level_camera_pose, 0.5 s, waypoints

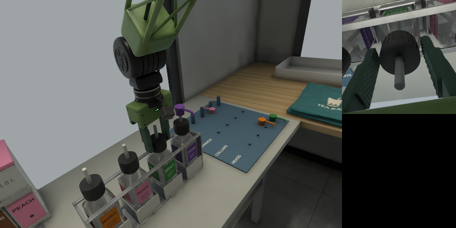R -78 334 439, 1 100 -1, -66 0 -75, 56. Base. Camera 500, -6 49 87, 99 13 0
R481583360501600499434500425056 B500500500

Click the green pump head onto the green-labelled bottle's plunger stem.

R481567360501600499434500425056
